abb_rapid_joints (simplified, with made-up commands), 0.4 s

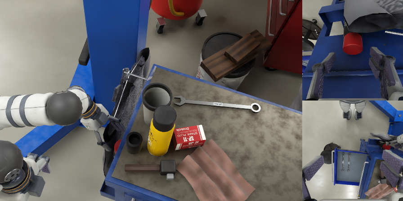R joints 169 2 66 63 -22 -107 57, 281 0 1201, 0 0 -100, 0 100 0, 120. L joints 132 -1 -42 130 122 -67 -151, 367 350 790, 59 -16 -79, 26 96 0, 77. Torso joints 427. Camera 523 -158 2023, -4 49 -87, 97 21 7
T_ROB_R: MoveAbsJ [169.4,1.6,65.7,63.3,-21.9,-107.4,57.1], v10, fine, tool0;
T_ROB_R: g_MoveTo 120.0;
T_ROB_L: MoveAbsJ [132.0,-1.2,-42.5,130.3,121.9,-66.8,-151.3], v10, fine, tool0;
T_ROB_L: g_MoveTo 77.4;
Set_torso [427.4];

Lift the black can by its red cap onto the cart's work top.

T_ROB_L: MoveAbsJ [124.5,-0.6,-36.6,122.2,128.7,-63.9,-150.9], v150, fine, tool0;
